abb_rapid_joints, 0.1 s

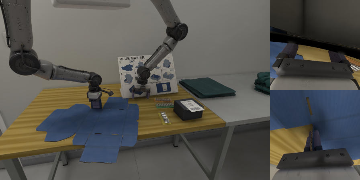R joints -12 15 -91 82 -13 -69 -139, -77 -14 24, 0 -1 -100, 82 -58 0, 2. L joints -1 50 -101 94 -7 -39 -99, -48 289 20, -9 -8 -99, 36 93 -11, 94. Torso joints 649. Base. Camera 739 -236 480, -78 48 -40, 52 85 -1
T_ROB_R: MoveAbsJ [-12.2,14.9,-90.9,82.5,-13.3,-68.7,-138.8], vmax, fine, tool0;
T_ROB_R: g_MoveTo 2.3;
T_ROB_L: MoveAbsJ [-0.5,50.2,-101.0,94.0,-7.1,-39.4,-99.3], vmax, fine, tool0;
T_ROB_L: g_MoveTo 94.0;
Set_torso [648.9];
Set_base [0.0,0.0,0.0];

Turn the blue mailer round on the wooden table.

T_ROB_R: MoveAbsJ [-12.6,14.6,-89.5,81.9,-13.8,-68.8,-136.3], vmax, fine, tool0;
T_ROB_R: g_MoveTo 0.0;
T_ROB_L: MoveAbsJ [0.2,50.1,-101.3,94.4,-6.0,-40.1,-100.0], vmax, fine, tool0;
Set_base [-0.1,-0.1,0.0];
